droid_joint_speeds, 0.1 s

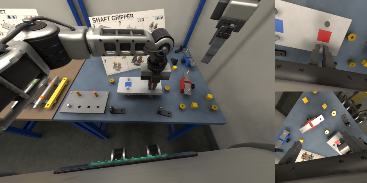R joints 122 62 -98 112 111 -103 1, 375 -270 261, 0 0 -100, -77 64 0, 110. L joints 89 -4 -95 83 -91 85 -100, 382 -102 78, 0 0 -100, -12 -99 0, 11. Torso joints 385. Base. Head -6 54. Camera 112 -7 428, 58 -6 -81, -10 -100 0

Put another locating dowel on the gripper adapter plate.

[0.00, 0.00, 0.00, -0.01, 0.00, 0.00, -0.01, 0.00, -0.05, -0.01, -0.05, -0.02, -0.04, -0.05, -0.01, 1.00, 0.000, 0.000, 0.000, 0.00, 0.00, 0.00]
